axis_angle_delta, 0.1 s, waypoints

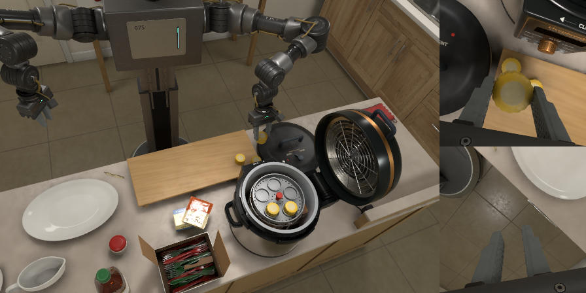R 368 -422 351, 0 0 -100, 89 -46 0, 22. L 487 357 237, 29 6 -96, 20 -98 0, 44. Base. Camera 1152 -90 1245, -52 21 -82, 24 97 10

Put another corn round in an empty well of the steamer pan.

right position: 0.1 -0.1 0.0; rotation: 0.90 -0.04 -0.44 0.1
left position: 9.7 1.2 6.6; rotation: -0.03 -0.36 0.93 1.9; gripper: 4.1
base: 0.0 0.0 0.0
